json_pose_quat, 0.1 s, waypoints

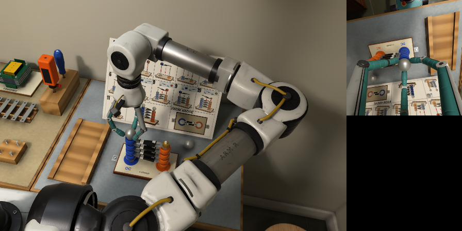R 424 -129 158, 0 0 -100, 69 72 0, 31, tips 0 -22 199, 19 11 200, -19 11 200. Base. Camera -137 -253 870, 68 0 -74, 10 -99 9
{"arm": {"position": [0.424, -0.129, 0.158], "rotation": [0.002, -0.372, -0.928, 0.001], "gripper": 0.031, "thumb": [0.000, -0.022, 0.199], "index": [0.019, 0.011, 0.200], "middle": [-0.019, 0.011, 0.200]}, "base": [0.000, 0.000, 0.000]}

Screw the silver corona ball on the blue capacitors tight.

{"arm": {"position": [0.424, -0.129, 0.157], "rotation": [0.003, -0.592, -0.806, 0.000], "gripper": 0.014, "thumb": [0.000, -0.013, 0.196], "index": [0.006, 0.004, 0.195], "middle": [-0.008, 0.004, 0.195]}}
